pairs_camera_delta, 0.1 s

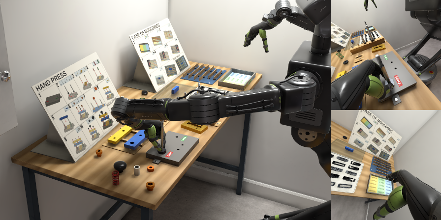R 425 -296 2014, -3 90 43, -69 -33 65, 96, tips 15 -12 123, 21 106 124, 4 106 125, -13 107 122, -28 104 102. L -17 132 1543, 32 91 26, -47 39 -79, 4, tips 21 -32 123, 17 -59 124, 6 -44 66, -10 -42 58, -22 -40 53. Base. Camera 828, 2 -90 -43

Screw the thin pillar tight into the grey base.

R: position x=+1 y=+0 z=+0 | L: position x=+1 y=+0 z=+0 rotation rx=-0.1 ry=+0.2 rz=+0.1 grip=+24 thumb thumb_x=-7 thumb_y=+17 thumb_z=+2 index index_x=-2 index_y=-19 index_z=+2 middle middle_x=+0 middle_y=+0 middle_z=+5 ring ring_x=+0 ring_y=+1 ring_z=+5 little little_x=+1 little_y=+1 little_z=+5 | base forward=+0 left=+0 turn_left=+0.0
